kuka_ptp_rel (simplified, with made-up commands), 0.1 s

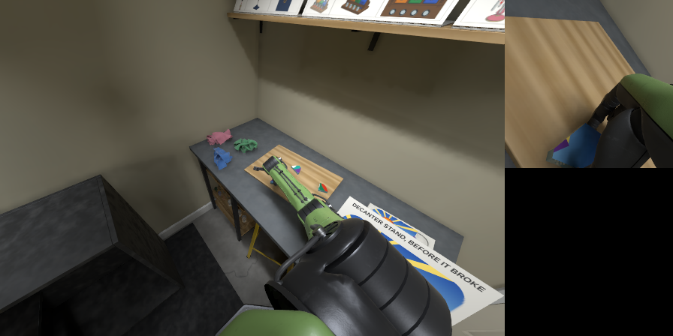R joints 18 36 66 -70 51, 491 -551 29, -13 -6 -99, 48 -88 -1, 32, tips 15 15 124, 15 79 125, 7 44 74, -10 40 66. Torso joints 790. Base. Head -40 45. Camera 112 -58 730, 54 -45 -71, -64 -77 0

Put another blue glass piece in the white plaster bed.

GRIP(15.6)
SET_thumb({thumb_x 0.9, thumb_y 2.8, thumb_z 0.0})
SET_index({index_x 1.1, index_y -2.7, index_z 0.1})
